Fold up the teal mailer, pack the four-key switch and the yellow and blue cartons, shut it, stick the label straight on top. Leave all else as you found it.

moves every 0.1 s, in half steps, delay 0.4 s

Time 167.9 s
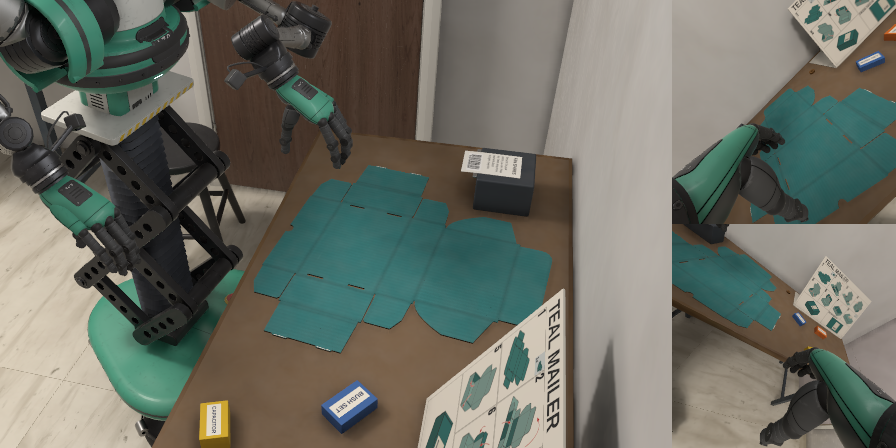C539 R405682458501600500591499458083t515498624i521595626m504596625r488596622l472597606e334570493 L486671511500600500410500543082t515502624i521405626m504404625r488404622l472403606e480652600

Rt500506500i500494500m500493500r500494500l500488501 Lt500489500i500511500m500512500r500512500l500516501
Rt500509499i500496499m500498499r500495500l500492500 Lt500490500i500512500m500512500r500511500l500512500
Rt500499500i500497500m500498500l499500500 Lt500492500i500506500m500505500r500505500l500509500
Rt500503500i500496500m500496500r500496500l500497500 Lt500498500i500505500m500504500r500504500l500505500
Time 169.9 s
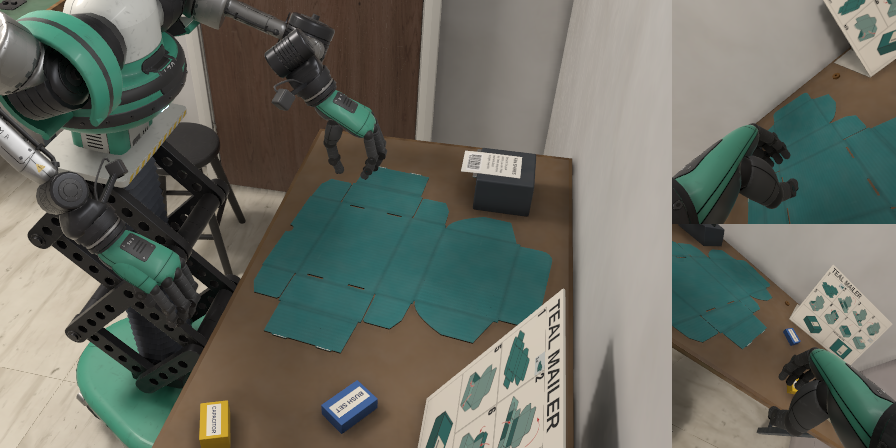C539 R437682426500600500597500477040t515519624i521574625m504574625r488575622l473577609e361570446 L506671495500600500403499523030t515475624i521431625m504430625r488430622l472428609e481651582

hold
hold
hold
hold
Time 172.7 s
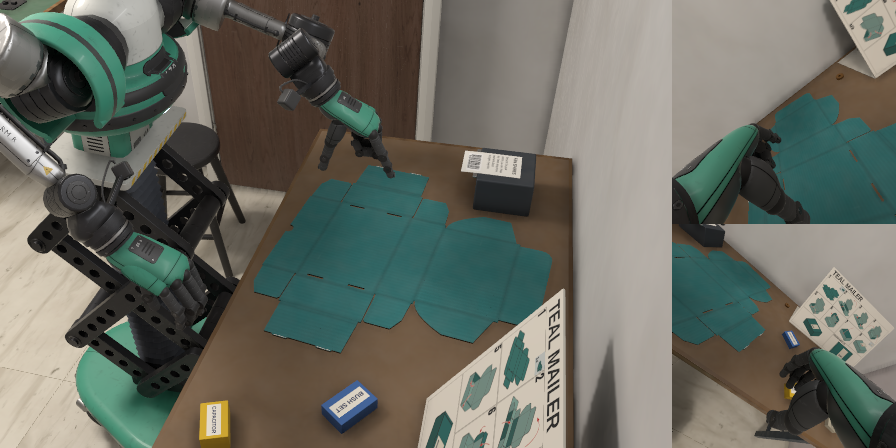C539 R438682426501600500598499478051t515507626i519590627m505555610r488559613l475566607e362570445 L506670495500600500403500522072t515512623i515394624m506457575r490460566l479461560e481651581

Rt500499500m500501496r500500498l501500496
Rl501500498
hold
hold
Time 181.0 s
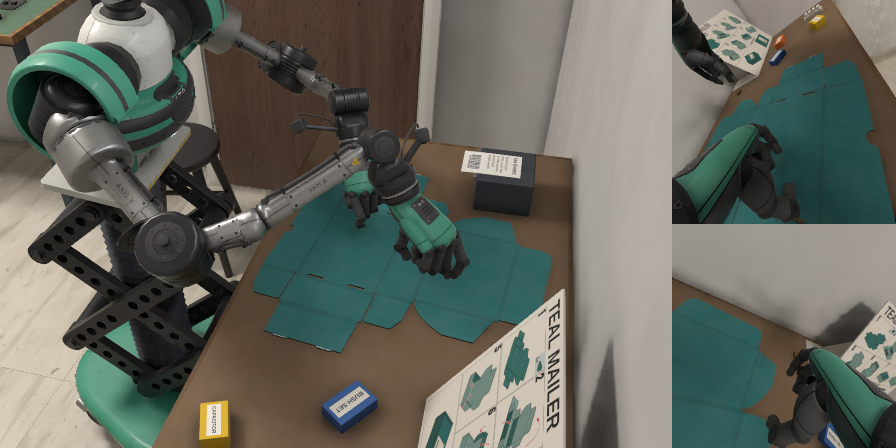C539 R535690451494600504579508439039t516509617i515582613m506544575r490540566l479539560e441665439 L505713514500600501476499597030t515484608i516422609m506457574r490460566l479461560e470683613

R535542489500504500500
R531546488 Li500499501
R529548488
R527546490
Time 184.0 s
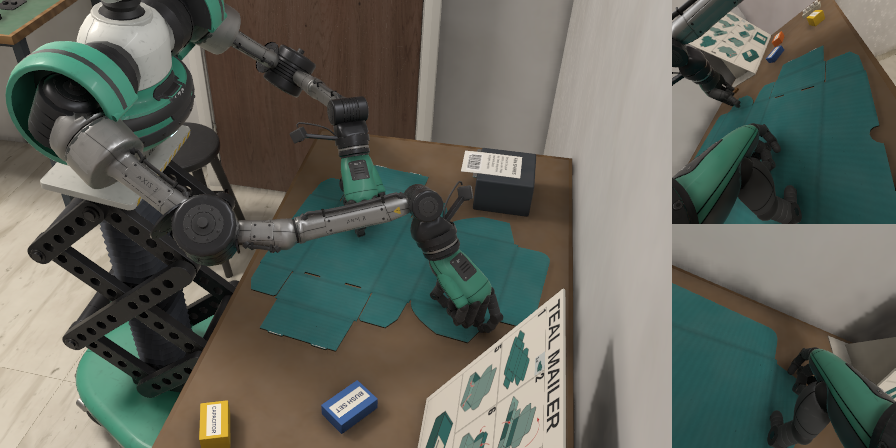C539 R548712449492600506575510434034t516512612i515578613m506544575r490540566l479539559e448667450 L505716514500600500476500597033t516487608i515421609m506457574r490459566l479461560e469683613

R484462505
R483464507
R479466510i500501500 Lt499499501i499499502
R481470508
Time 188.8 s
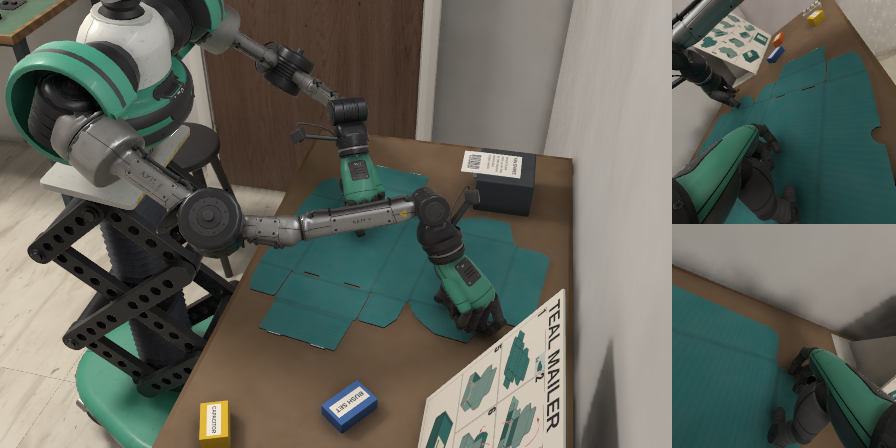C539 R549715448487599511573517433031t516516607i515581608m506544574r490540566l479539559e452663454 L505716514500600500476501597032t515486608i516421609m506457574r490459566l479461560e469683613

R496484506507500508500i501488497
R497480508504500506500 L502520502
R495478508504500506500i501487497 Li499496502
R493472511i502486496
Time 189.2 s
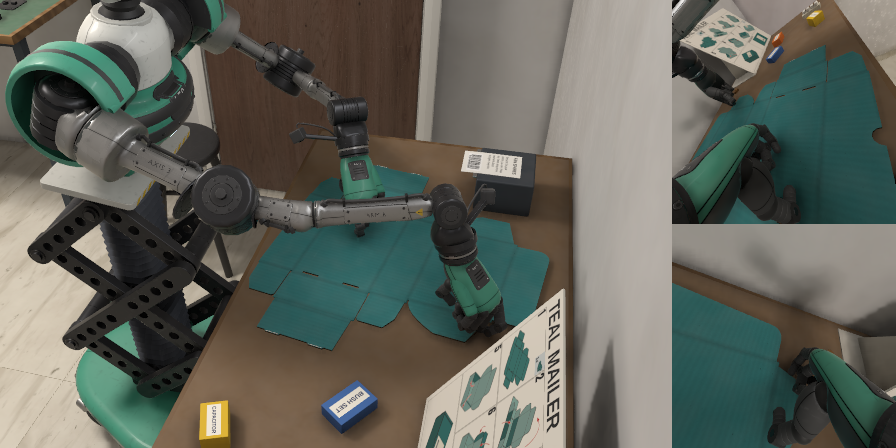C539 R548712447477595520570531436031t516516607i515581608m506544574r490540566l479539559e457656459 L505716513500600500476500597032t515486608i516422609m506457574r490459566l479461560e469683613

R491468513504500504500i502485496 Lt501498502i499495502
R487466515
R481464517i502485496
R477466520i502484496 Li498494502
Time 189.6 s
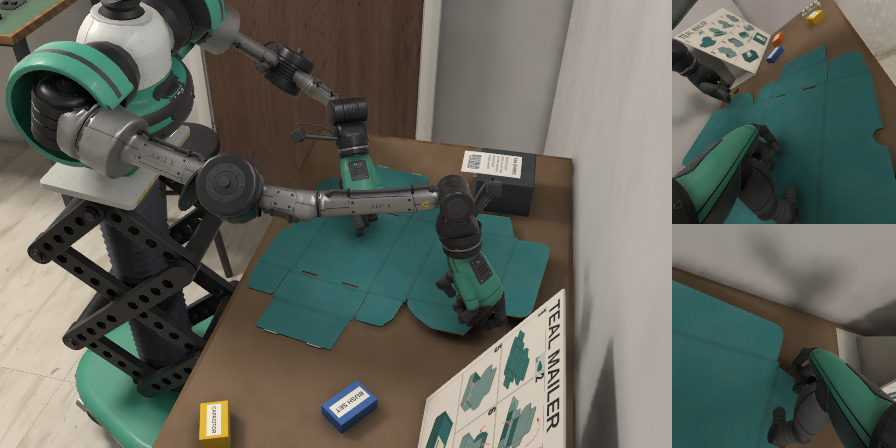C539 R547707447474594523569535436031t516516607i515581608m506544574r490540566l479539559e458654458 L505716513500600500476500597032t516487608i516422609m506457574r490459566l479461560e469683613

R474470522 Lt501497502
R478480522 Lt500497501
R487494519i501486498 Lt500496501
Ri501490500
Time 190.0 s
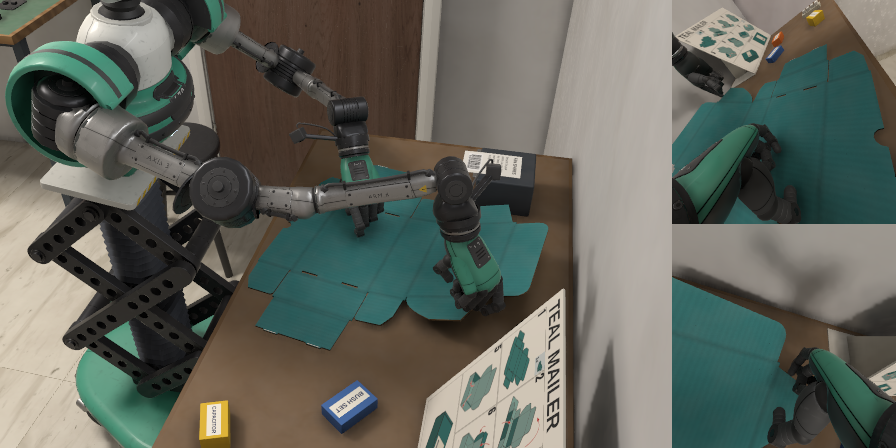C539 R545698448474594524568535436031t516516607i516580607m506544574r490540566l479539559e455655454 L505716514500600500476500597033t516487608i516422609m506457574r490459566l479461560e469683613

Ri499506503
Ri498511503 Li499495502
Ri498511502
Ri499506501 Li499496502
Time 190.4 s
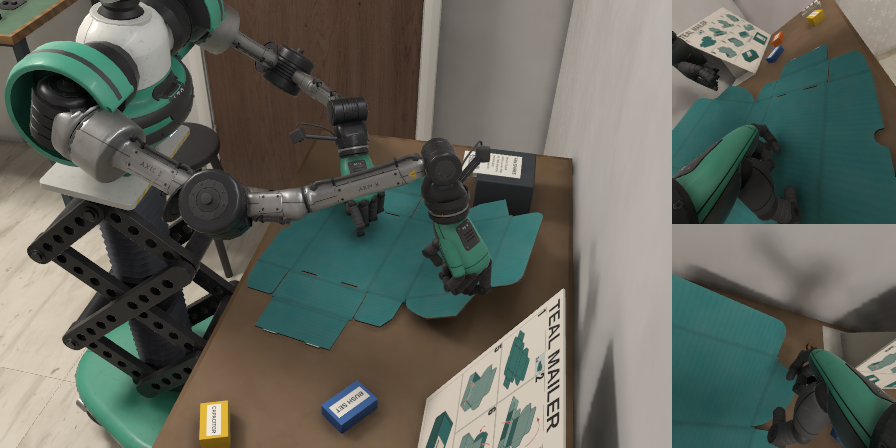C539 R541694452473593524568536437023t516516607i518566604m506544574r490540566l479539559e454657451 L505716514500600500476500597032t516486608i515420609m506457574r490459566l479461560e469683613

R506502496
hold
hold
hold
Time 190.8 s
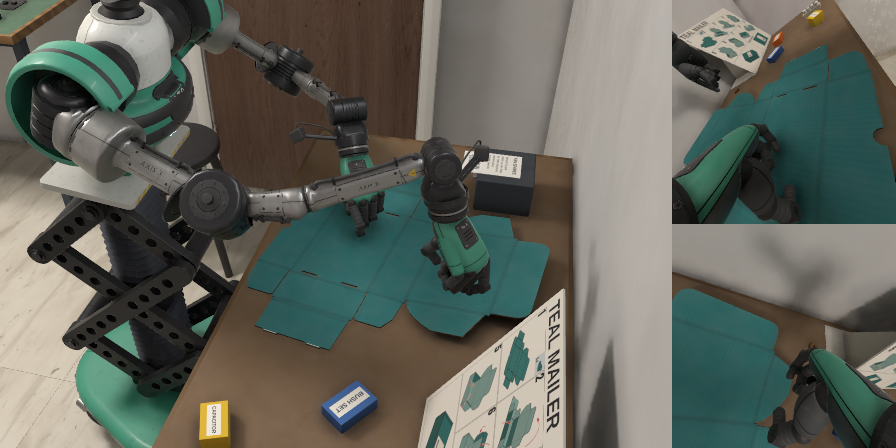C539 R541694452473593525568537437029t516516607i516576607m506544574r490540566l479539559e454656451 L505716514500600500476501597032t516485608i515420609m506457574r490459566l479461560e469683614

R519518486489502491500t499496505i499505505
R532534473480502479500
R536544471478502476500
R532548475482502479500
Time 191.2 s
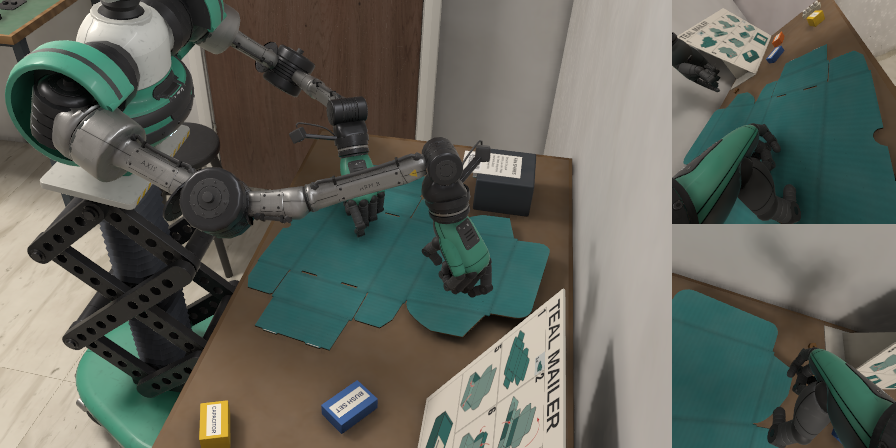C539 R541694451473593525568537437029t516516607i516577608m506544574r490540566l479539559e454656452 L505716514500600500476501597032t516486608i515420609m506457574r490459566l479461560e469683613

R525556484489502487500 Li499496502
R517562491
R508556497
R496546500
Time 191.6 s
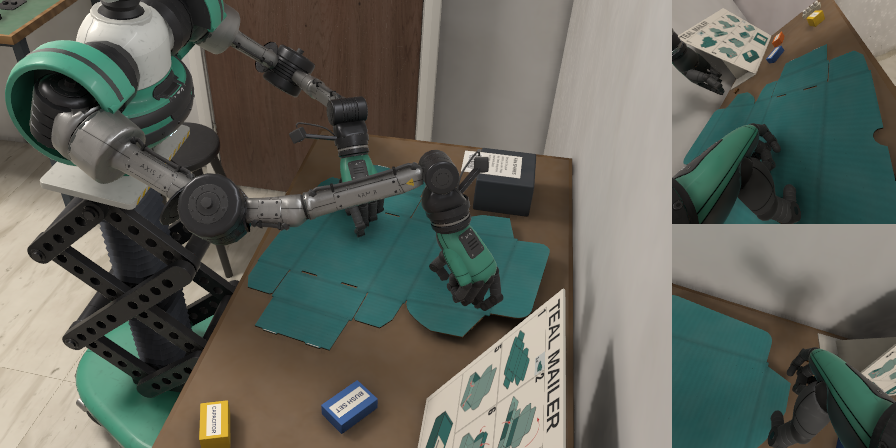C539 R547701446486598512571519432036t515512612i515582612m506544574r490540566l479539559e452660451 L505716514500600500476500597032t516486608i515420609m506457574r490459566l479461560e469683613

R487528507e483518483
R479510512 Li499497502
R475504512500500500500
R477498510
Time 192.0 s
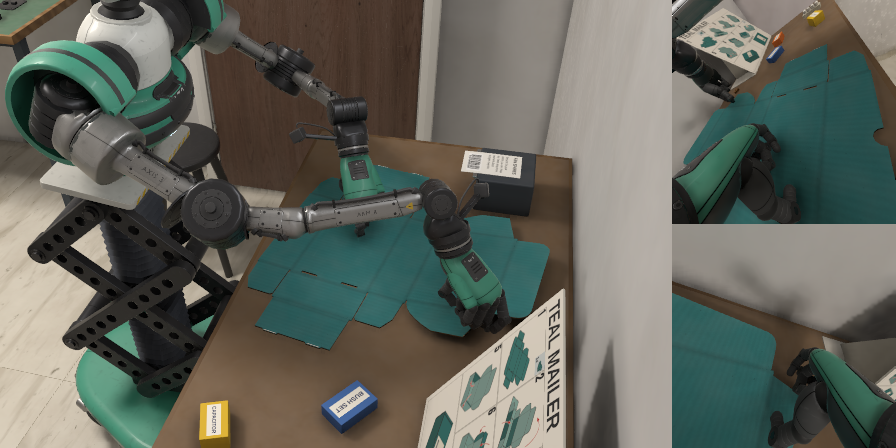C539 R550712445489599509571514431036t515512612i515582613m506544574r490540566l479539559e452664453 L505716514500600500476501597032t516486608i515420609m506457574r490459566l479461560e469683613

R485488507500500500500
R490474507t500499500i500498500
R494462502i500498500 Lt501498502
R492454505498500500500
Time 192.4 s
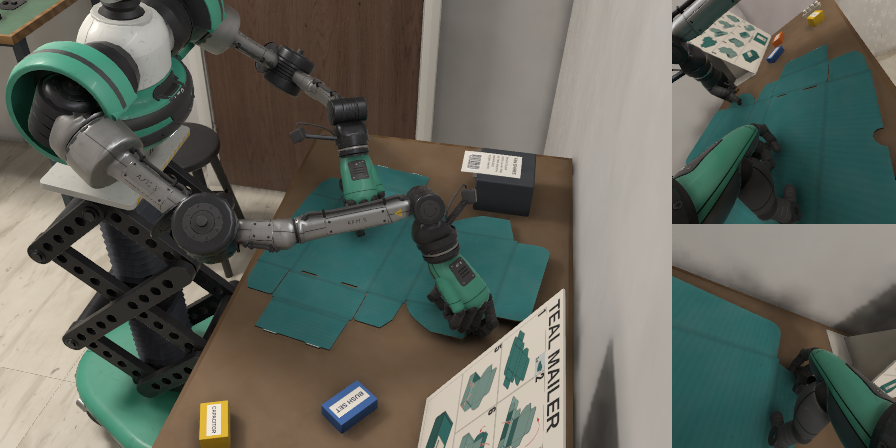C539 R545713447490599509571513431036t515513612i515584613m506544574r490540566l479539559e447668448 L505716514500600500476501597032t516486608i516421609m506457574r490459566l479461560e469684613

R485444507498498498500
R477434510t500498503i500500503 Lt500498502
R467428515500496500500i500501503
R457426519500496500500t500498503i500502504
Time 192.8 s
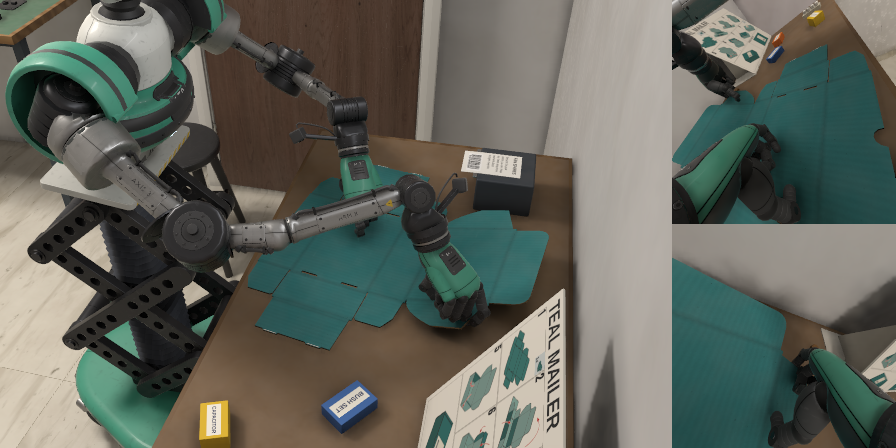C539 R542707448490599509571513431036t515512612i515582613m506544574r490540566l479539559e446667446 L505716514500600499476501597032t516485608i516421609m506457574r490459566l479461560e469684613

R448428522502496502500t500499502i500502504e482484471
R442432525504496506500t500498503i500502505
R438438527505496508500t500498503i500501504 Li498496502
R434444529505496508500t500498504i500500504
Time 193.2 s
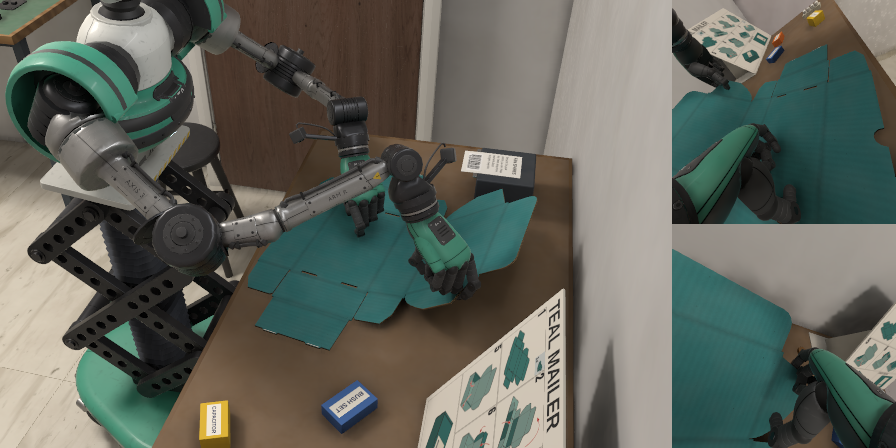C539 R536692451492599507573511432039t515510614i515584616m506544574r490540566l479539559e442665440 L505716514500600500476500597032t516486608i516421609m506457574r490459566l479461560e469684613

R430450529505494508500t500498504i501499504e482474469
R426456530507494510500t500498503i501498504e475454458 Li499495502
R422466530507496510500t499497504i501497504e471450456
R418476534507496510500t500497503e467450458
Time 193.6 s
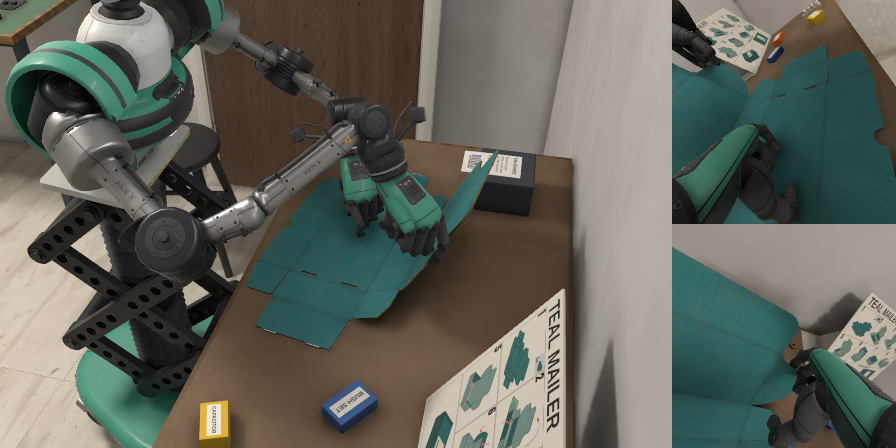C539 R522678457490599509575514435044t515508618i515591621m506544574r490540566l479539559e439663436 L505716514500600500476500597032t516485608i516421609m506457574r490459566l479461560e469683613

R415488537507496510500t502497502i500497502e461450459
R424494532507496510500t502498501e461452465
R484494505502498504500t500499501i499496501e485452483
R554492478498502498500i499496500e510452499
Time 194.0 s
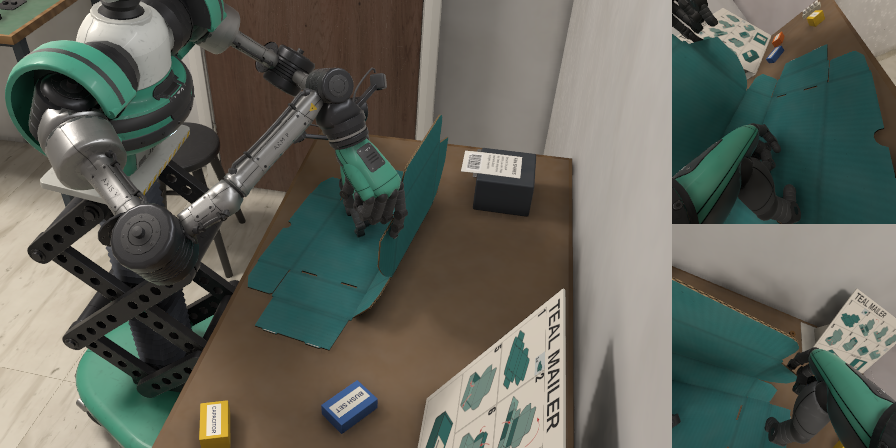C539 R505669464485598512576519438049t514504623i516593626m506544574r490540566l479539560e432653426 L505716514500600500476500597032t515485608i516421609m506457574r490459566l479461560e469683613

R589498463498504496500t499500500e527468512
R595508461496504494500i499498499 Lt501499502
R593518461495506492500
R591526463495506492500i500499499
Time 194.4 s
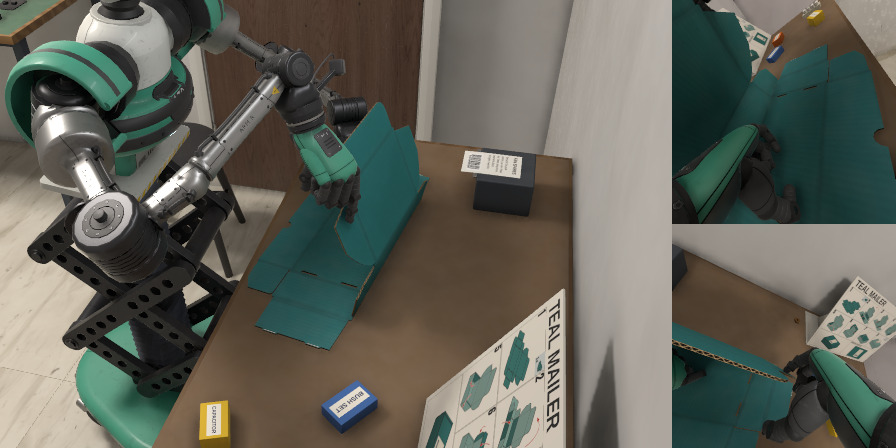C539 R496667468482598513577522440051t515502624i516592627m506544574r490540566l479539560e428643422 L505716514501600500476500597032t515485608i515420609m506457574r490459566l479461560e469683613

R589534463493504492500i500500499
R587540463493504492500i500501499
R582544466495504492500
R574544468495504492500i500501500 Lt501500501
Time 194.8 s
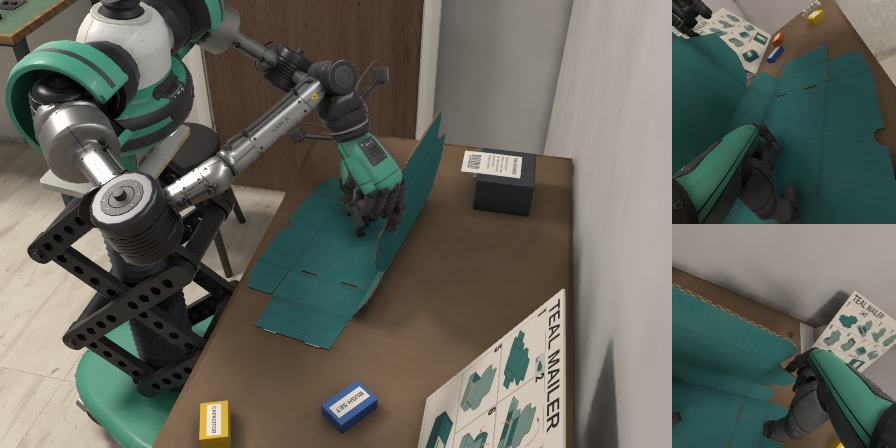C539 R515669461486598511575518436050t515502624i515590626m506544574r490540566l479539560e436642427 L505716514500600500476500597032t516485608i516420609m506457574r490459566l479461560e469683613

R564542473i500501500
R552536478496502496500
R533522485
R515510493
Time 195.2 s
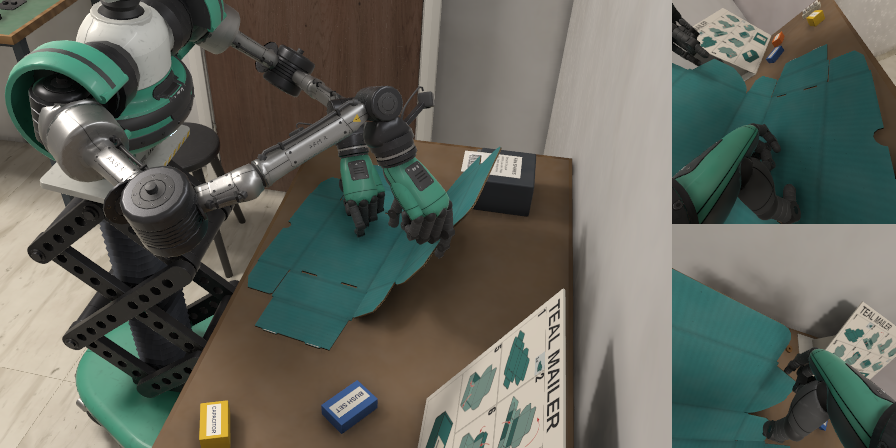C539 R532676453490599509574513434050t515502624i515591625m506544574r490540566l479539560e443644433 L505716514500600500476500597032t516485608i516420609m506457574r490459566l479461560e469683613

hold
hold
Lt500500502
hold
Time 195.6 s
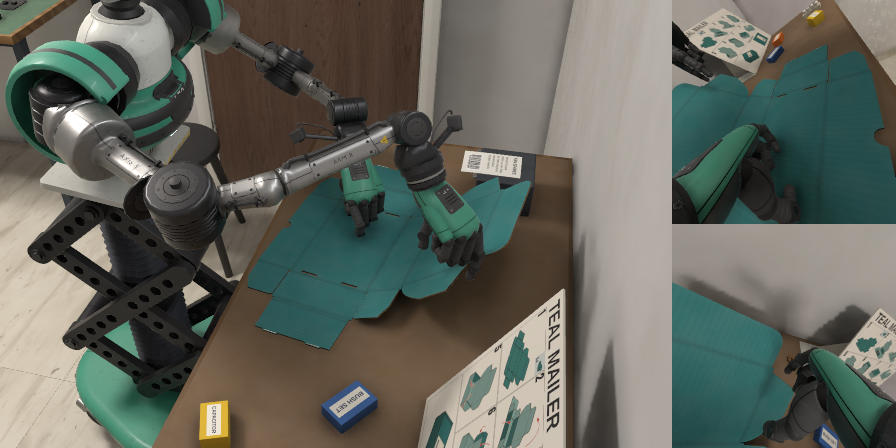C539 R540682450491599507573511433051t515502624i515591625m506544574r490540566l479539560e446645437 L505716514500600499476501597032t516485608i516421609m506457574r490459566l479461560e469683613

R502504500
hold
R504504500
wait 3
R506510498t500503498i500494494 L507488512502498502500
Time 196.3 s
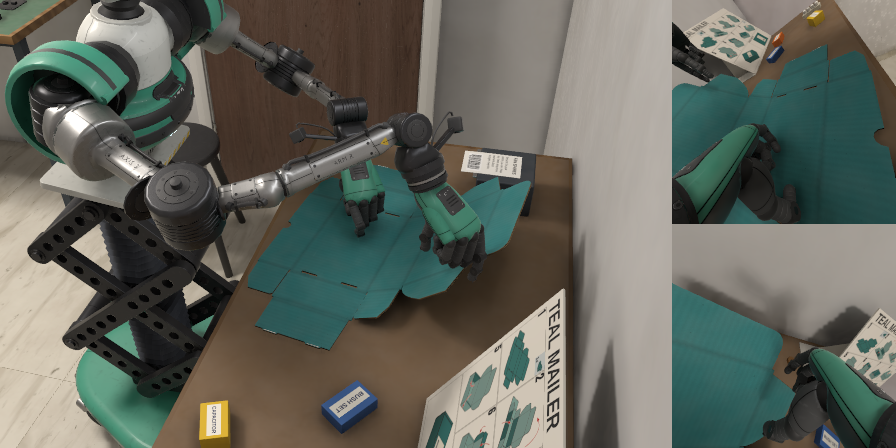C539 R540682450492599506573510433051t515502624i515591625m506544574r490540566l479539560e446646437 L505716514500600500476501597032t516485608i516421609m506457574r490459566l479461560e469683613

R510520495t500505494 L514460527502494502500
R510524493t500506493i500495493 L530452554500486500500t500501500i499500500
R508522495500502500500t500504493i500497492 L540466581500478500500t500500499i501503499
R506520498t500505493i500497495 L543484595500472500500i501504498
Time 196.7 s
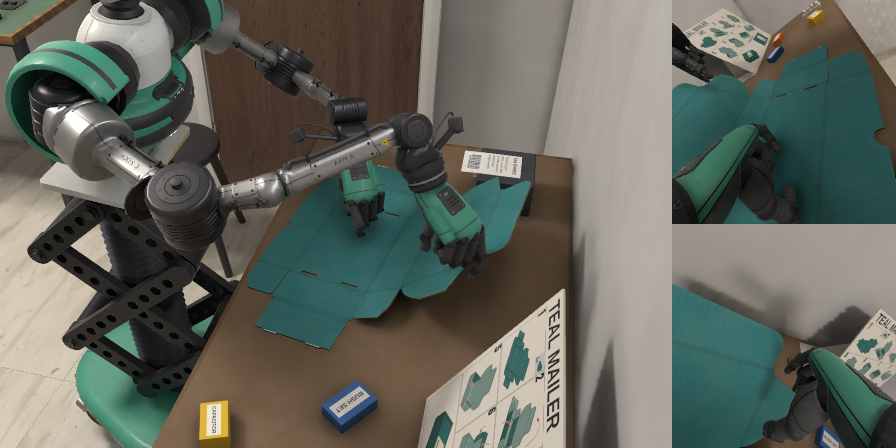C539 R541683450492599506573510433049t515503624i515589624m506544574r490540566l479539560e446646437 L505715515500600500476500597033t516485609i515418610m506457574r490459566l479461560e469683614

R506520496t500507498i501494500m500500499r500500499l500500499 L542494597500466500500t500500499
R508522493t500502496i500499498m501500500r500499500l501500500 L542504597500464500500
R506524496502500500500t500504500i500496499m500500499r500500499 L539510593500464500500
R492518503t501507499i501493497m500500497r500500497l500500498 L532522582502468500500
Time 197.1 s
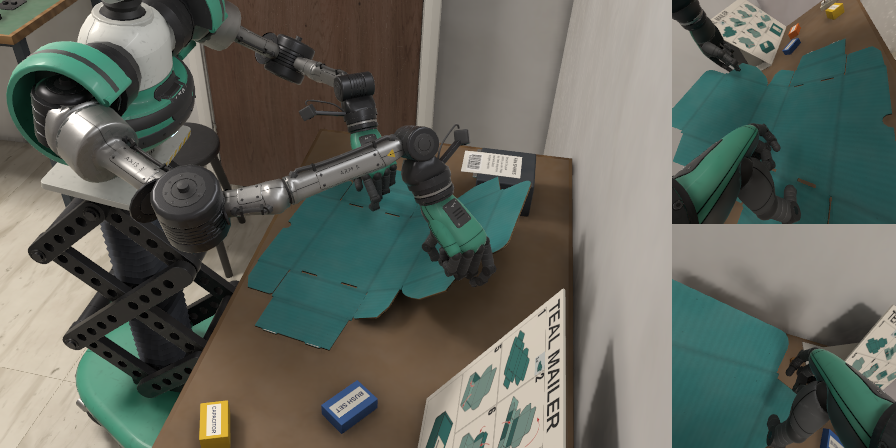C539 R543688449492599507572511432038t515510615i515582614m506544574r490540566l479539560e447648438 L513708530500600500462500592033t516486609i515419610m506457574r490459566l479461560e467679625

R477510510500500500500t500498499i500502499m499500500r500501500l500500501 L525530564502474500500
R469504512m500500501r500500501l500500501 L513532535500486500500
R469504512 L503530512
R483504507 L500532500
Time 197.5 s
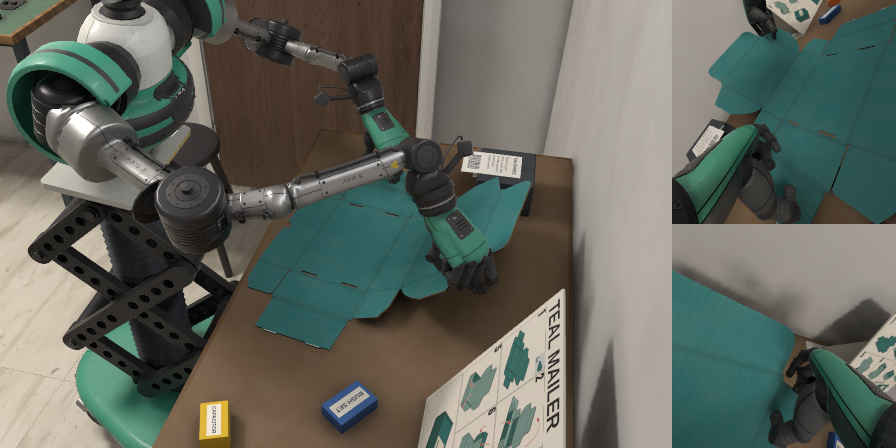C539 R543692448492599508572511432030t515515613i515577613m506544573r490540565l479539559e447649439 L521710549500600500439500579032t516486608i516420609m506457574r490459566l479461560e460675638

R490498503t500498501i500502502 L500528498
R477474510502498502500t500499502 L498524500
R457452519502496502500t500498503i500502504e480480473 L500524500502500502500
R446440526502496504500t500498504i500502505 L500524500i500500501
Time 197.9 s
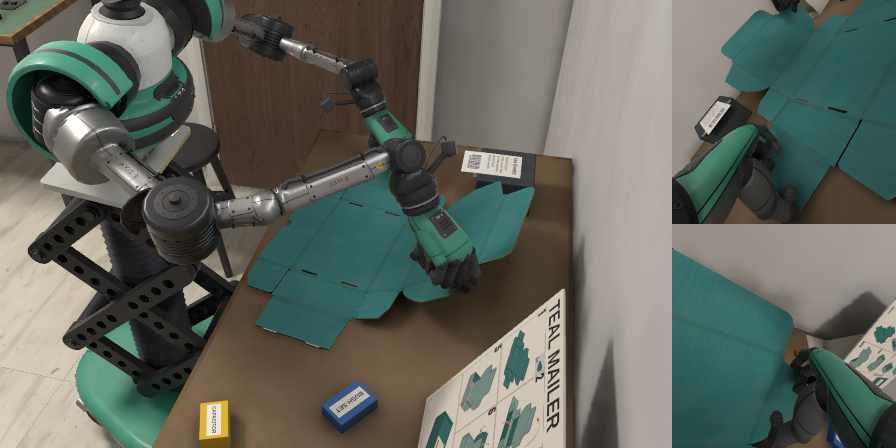C539 R538693450492599507573511432036t515512612i515581612m506544574r490540566l479539560e443651435 L523716554500600500434501575032t516486608i516421608m506457574r490459566l479461560e457676640

R442442527504496506500i500502504
R440444529504496506500t500497505i500503506 L500524500500500502500
R436450529505496508500 Lt500501502i499500502
R432456529505496510500t500496506i501505507 Li500500502
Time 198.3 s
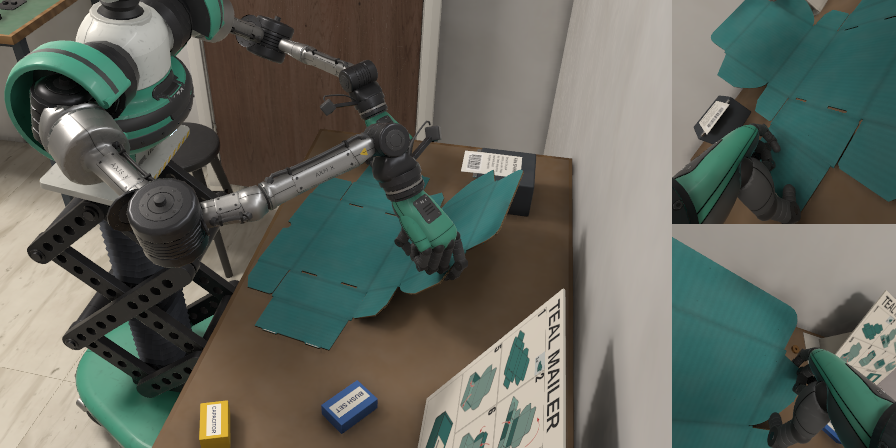C539 R529684454491599508574512434040t515509615i515585617m506544574r490540566l479539560e439648431 L523716554501600500434500575032t515485607i516421608m506457574r490459566l479461560e457676640

R430462531507496510500t497497505i500502505
R428468534507494508500t498498503i500499503e472486480 Lt501500502i500500502
R424476534507494508500t501498501
R422488534505496510500e470484480 L498524502
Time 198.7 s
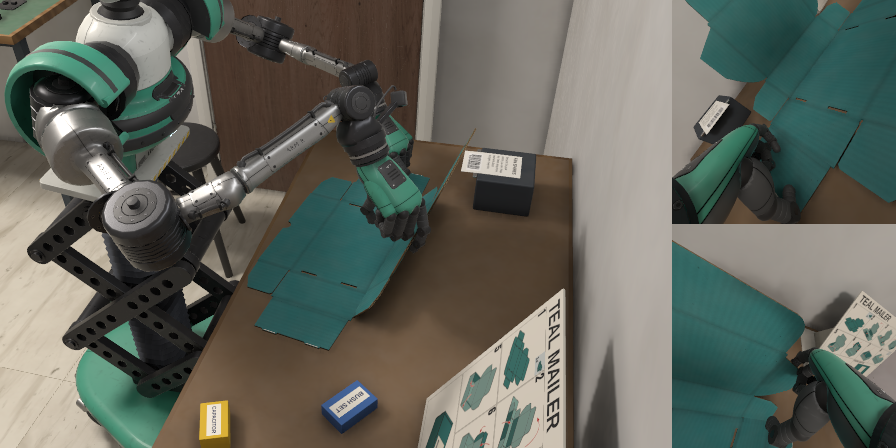C539 R514673460487599510575516436047t515506621i515591624m506544574r490540566l479539560e434645426 L523716554501600500434500575032t515486608i516421608m506457574r490459566l479461560e457676640

R422498534505496510500t501498500e471480482 Li499499503
R424508534503496512500i500497500e473486484
R425518536499496514500e481484489 Lt502500503
R429530536495496514500e487480493
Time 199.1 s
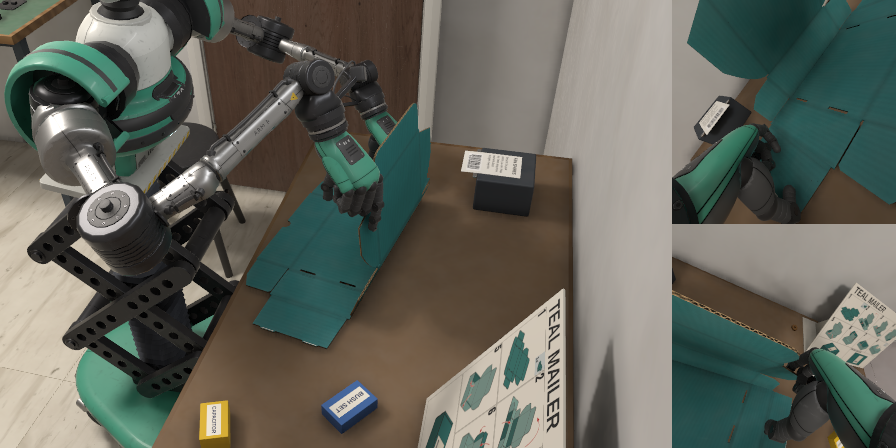C539 R497668468483598513577522440050t515503624i515593627m506544574r490540566l479539560e427643422 L523716554501600500434501575032t515486608i516421608m506457574r490459566l479461560e457676640

R432540533493496517500i500497500e494484494
R440550531491496515500e502484500 Li499498502
R448554528489496513500i500498499e510492503
R458556523489496511500e515492507 Lt503500502
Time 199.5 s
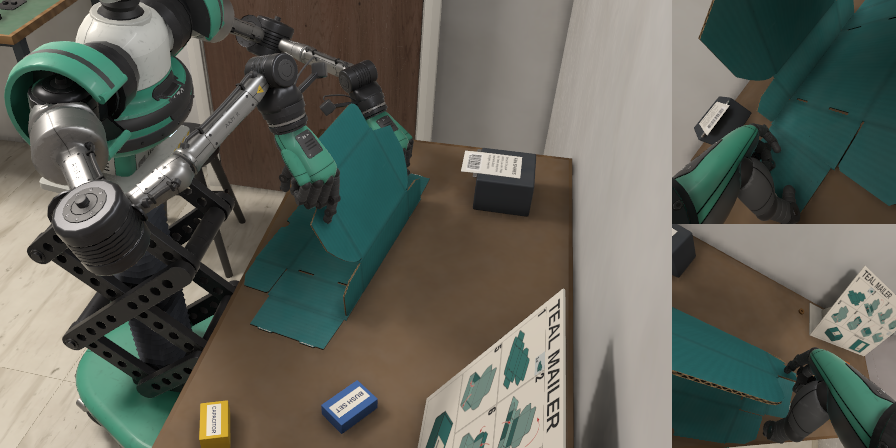C539 R480672475475596512576527441051t515502624i515592626m506544574r490540566l479539560e423639419 L523716554501600500434501575032t515486608i516421609m506457574r490459566l479461560e457676640

R465558519491498511500e517500509
R471556518491498509500e521504510 Li499497502
R473554516491498509500i499500500e523500510
R485534509e517496511
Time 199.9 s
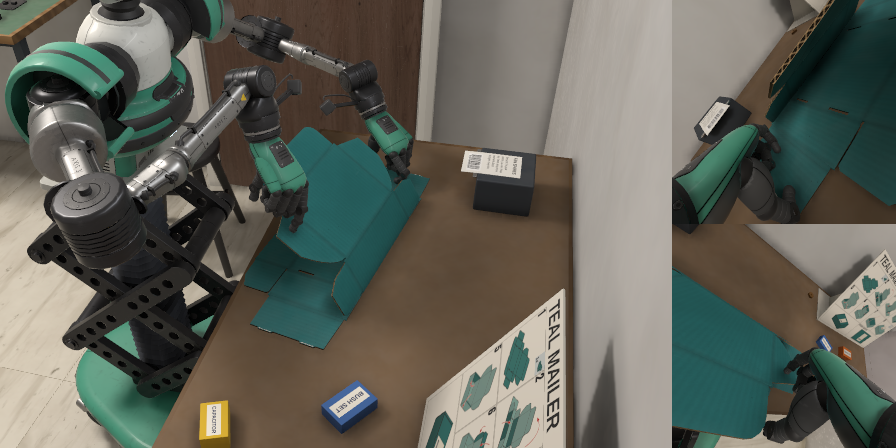C539 R468683481466594504576529442050t515502624i515590625m506544574r490540566l479539560e424637419 L523716554501600500434501575032t515486608i516421609m506457574r490459566l479461560e457676640

R496512504
Lt504500503
Ri501500500
R506496498
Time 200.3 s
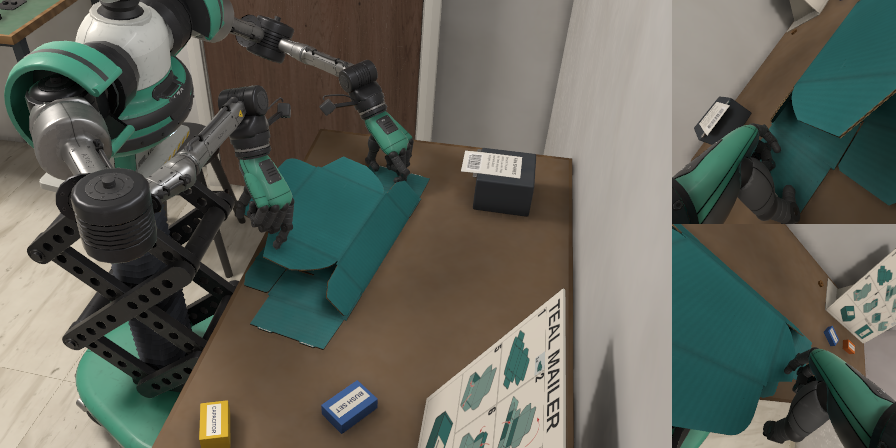C539 R462693484462592498575529440051t515502624i514591625m506544574r490540566l479539560e428636422 L523716554501600500434501576032t515486608i516421609m506457574r490459566l479461560e457676640

R525464488506500498500
R546428478513502491500
R562416471517504489500 L500526502
R572424466517504489500 Lt505500502
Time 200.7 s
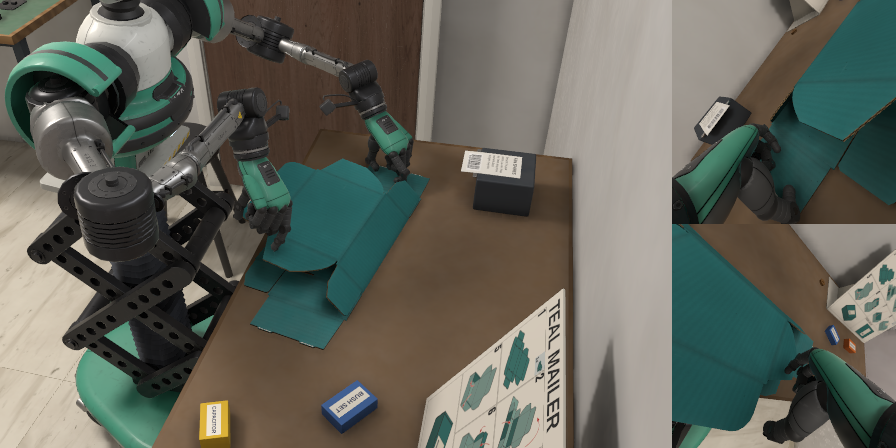C539 R462693484462592498575530441051t515502624i515591625m506544574r490540566l479539560e428636422 L523716554501600500434501576032t515485608i516421609m506457574r490459566l479461560e457676640

R581436462513504487500 Li499497501
R587448459509506483500i500500501e492482499
R591464461505506484500
R591476463501506488500 Li498497502
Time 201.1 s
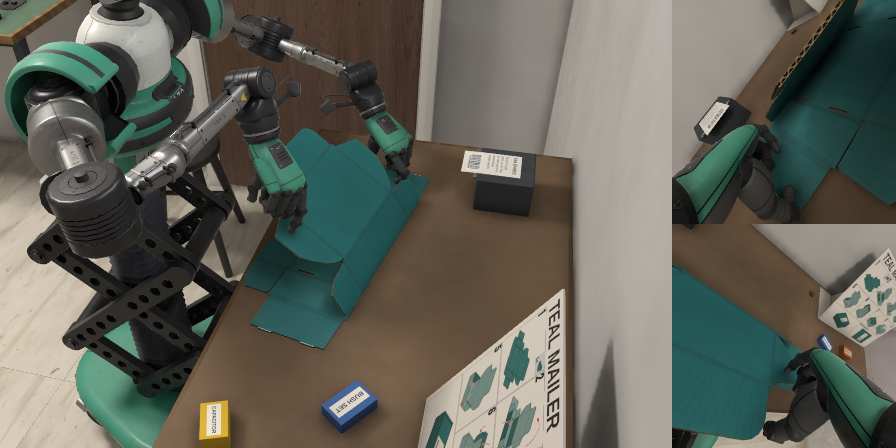C539 R473677478469595509576530442051t515502624i515591625m506544574r490540566l479539560e422632419 L523716554501600500434501576032t515485608i516421609m506457574r490459566l479461560e457676640

R584488467499504492500
R574496470497504492500i500500499
R564504475496504494500
R558508477496504494500
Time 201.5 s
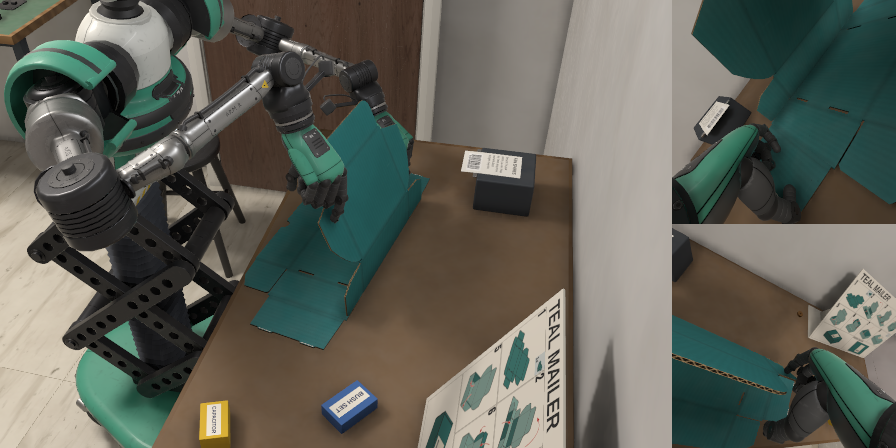C539 R492668470479597514576525441051t515502624i515592626m506544574r490540566l479539560e423629419 L523716554501600500434501576032t516485608i516421609m506457574r490459566l479461560e457676640

R557512480496502494500 Lt504501503
R552516478496502494500e521498512 Li498496502
R542516475498500494500
R532512469499498492500
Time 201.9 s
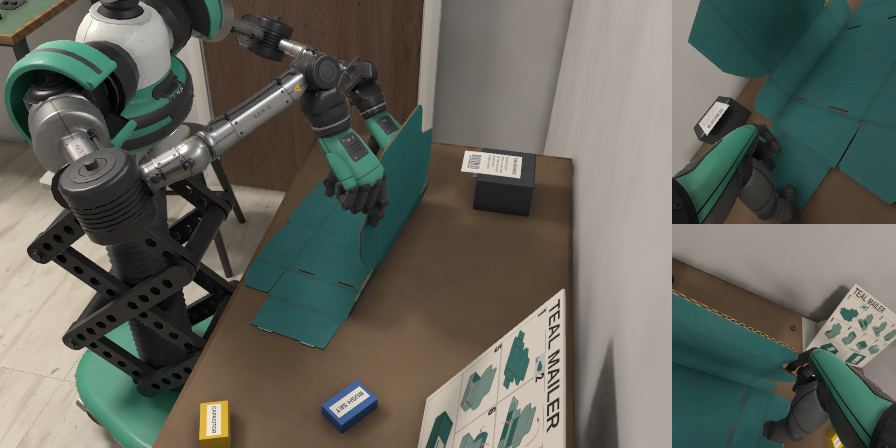C539 R506667464484598513576521438051t515502624i515592625m506544574r490540566l479539560e429630422 L523716554501600500435501576032t516485608i516421609m506457574r490459566l479461560e457676640

R515510459503492490500
R498508450505488486500 Li498496503
R482508447507484483500
R470510448509480483500t501501500i500496497
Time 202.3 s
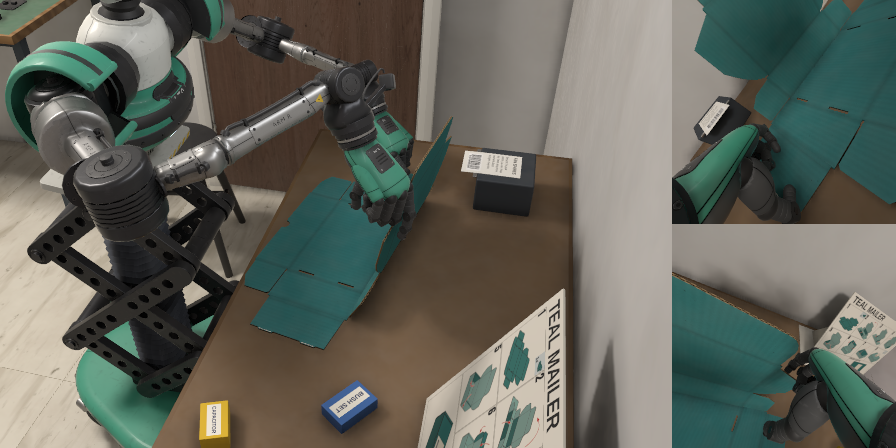C539 R515670459488599511577517438051t515502624i515592625m506544574r490540566l479539560e430630423 L523716554501600500435501576032t516486608i516421609m506457574r490459566l479461560e458676640

R455512459509478485500t501506495i500490488
R442516476505476488500t501512486i501489484
R425522496503474490500t501512491i500496499 Lt504500502
R413526511501474492500t500513496i501491500m500500498r500500498l500500498
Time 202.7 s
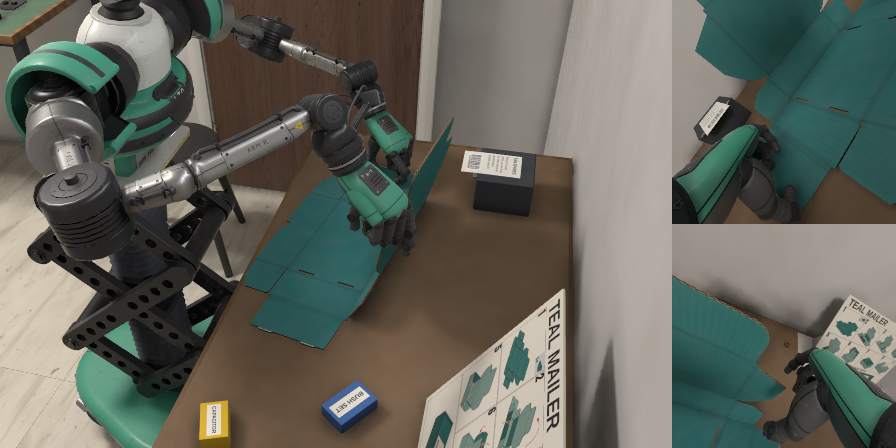C539 R511671448498599515585510448050t515502624i515590625m506544574r490540566l479539560e416633416 L523716554501600500434501576032t516486608i516421609m506457574r490459566l479461560e457676640

R403528521500474494500t499500495i500499496m500500501r499500500l500500499
R410528525500476496500t500504496i501495496m500500499r500500499
R443520516500484498500t500510494i501491497m500500498r500501498l500500498
Rt500498500i500502500m500500501r500500501l500500501 Li498495502
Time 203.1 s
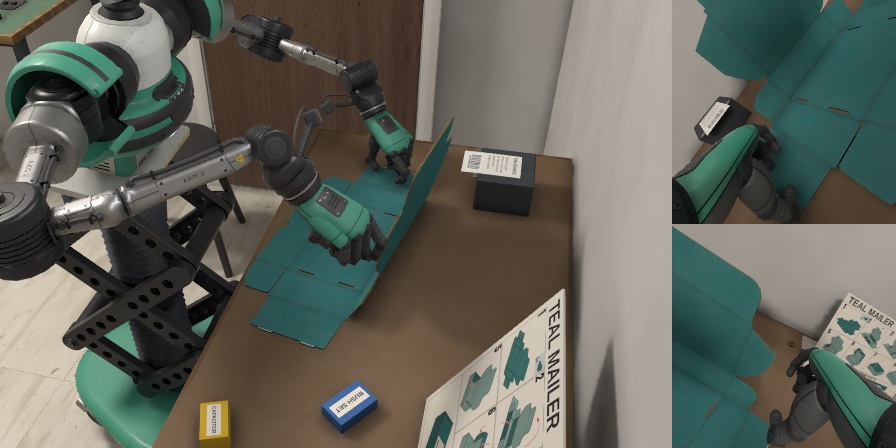C539 R495675446504599517594503465031t516516614i515580617m506544574r490540566l479539559e393636412 L523716554501600500435501576032t516486608i516421609m506457574r490459566l479461560e457676640

Rt500502500i500497497m500500499r500500499l501500500
Rt501496497i500504496m500500502r500500502l500500502
Rt500495498i499505498r500500501
Rl500500501
